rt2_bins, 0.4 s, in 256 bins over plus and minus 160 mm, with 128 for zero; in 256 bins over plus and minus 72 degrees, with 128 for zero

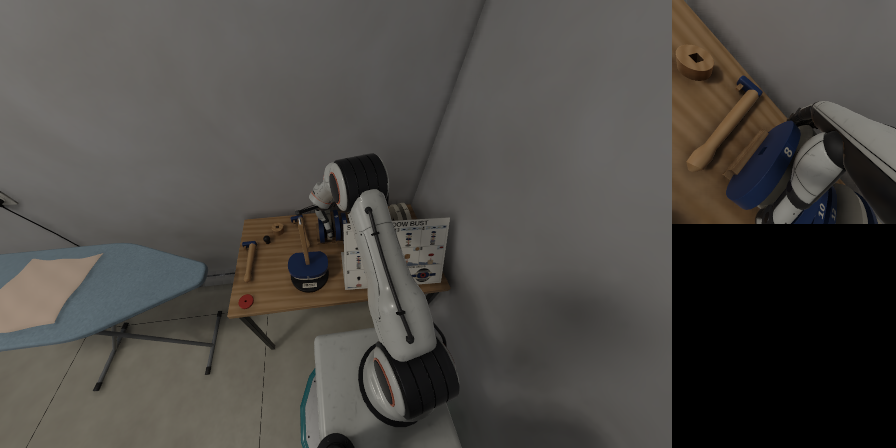R 740 102 71, -13 -19 -97, 98 11 -15, 136, tips 20 -24 168, 32 164 170, 5 164 172, -22 182 158, -45 150 144. Base. Camera 19 147 920, 64 -8 -77, -13 -99 0

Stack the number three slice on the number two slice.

0 128 129 131 128 128 128 0 128 128 128 128 128 128 128 128 128 128 128 128 128 128 128 128 128 128
